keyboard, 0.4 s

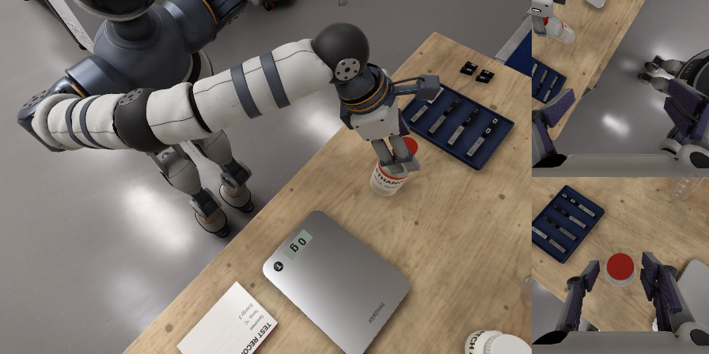R 191 485 283, 55 83 -8, -14 0 -99, 60. L 28 347 474, -5 97 -24, -98 0 18, 120. Camera 632, -7 90 43, 100 8 0

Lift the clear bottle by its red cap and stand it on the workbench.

R> a11 r16 w1 z27
